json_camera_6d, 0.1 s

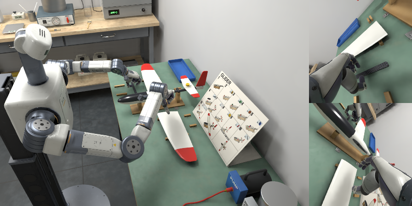R 71 22 1394, 35 74 58, -2 -61 79, 64, tips 15 7 125, 23 86 125, 6 86 125, -10 40 66, -21 39 60. L -138 -115 1737, -3 69 73, -89 32 -34, 16, tips 17 -25 106, 17 -68 108, 6 -44 74, -10 -40 66, -22 -39 60. Base. Camera 1000, -1 -78 -62
{"right": {"position": [0.071, 0.022, 1.394], "rotation": [-0.937, 0.286, 0.201, -0.017, -0.611, 0.791], "gripper": 0.064, "thumb": [0.015, 0.007, 0.125], "index": [0.023, 0.086, 0.125], "middle": [0.006, 0.086, 0.125], "ring": [-0.010, 0.040, 0.066], "little": [-0.021, 0.039, 0.060]}, "left": {"position": [-0.138, -0.115, 1.737], "rotation": [0.464, 0.653, -0.598, -0.885, 0.317, -0.340], "gripper": 0.016, "thumb": [0.017, -0.025, 0.106], "index": [0.017, -0.068, 0.108], "middle": [0.006, -0.044, 0.074], "ring": [-0.010, -0.040, 0.066], "little": [-0.022, -0.039, 0.060]}, "base": [0.000, 0.000, 0.000]}

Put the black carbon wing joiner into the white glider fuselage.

{"right": {"position": [0.071, 0.022, 1.394], "rotation": [-0.937, 0.286, 0.201, -0.017, -0.612, 0.791], "gripper": 0.064, "thumb": [0.015, 0.007, 0.125], "index": [0.023, 0.086, 0.125], "middle": [0.006, 0.086, 0.125], "ring": [-0.010, 0.040, 0.066], "little": [-0.021, 0.039, 0.059]}, "left": {"position": [-0.139, -0.114, 1.737], "rotation": [0.456, 0.645, -0.613, -0.889, 0.306, -0.340], "gripper": 0.015, "thumb": [0.017, -0.026, 0.106], "index": [0.017, -0.067, 0.108], "middle": [0.006, -0.043, 0.074], "ring": [-0.010, -0.040, 0.065], "little": [-0.021, -0.039, 0.059]}, "base": [0.000, 0.000, 0.000]}
